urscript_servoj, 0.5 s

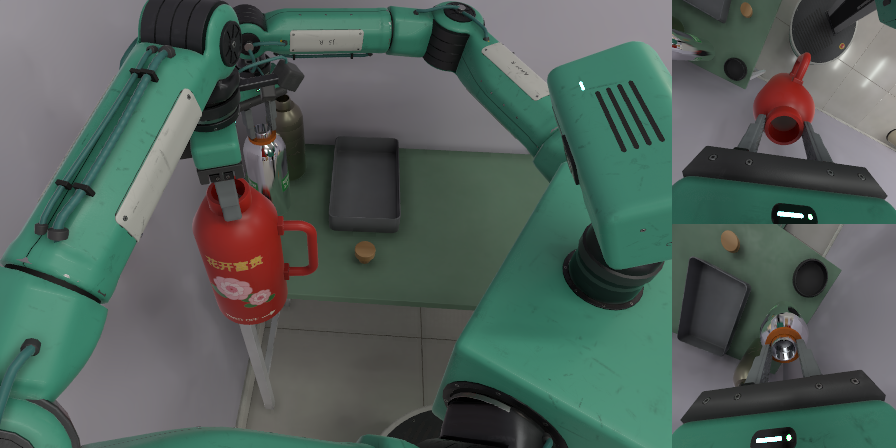R joints 99 28 -91 73 -83 96 -114, 706 -173 291, 0 0 -100, 36 93 0, 37. L joints 127 35 -89 103 125 -104 121, 472 128 501, 0 0 -100, -75 66 0, 53. Torso joints 646. Base. Camera 113 408 957, 37 -53 -77, -82 -57 -1
servoj([1.7292, 0.4905, -1.5816, 1.2759, -1.4553, 1.6691, -1.9820]) # right
rq_move(169) # right
servoj([2.2111, 0.6112, -1.5477, 1.7907, 2.1746, -1.8165, 2.1074]) # left
rq_move(131) # left
set_torso([0.646])
set_base([0.000, 0.000, 0.0000])

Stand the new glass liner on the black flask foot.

servoj([1.7235, 0.3494, -1.5627, 1.3541, -1.4436, 1.6563, -1.7619]) # right
rq_move(190) # right
rq_move(161) # left
set_base([0.000, 0.000, 0.0004])
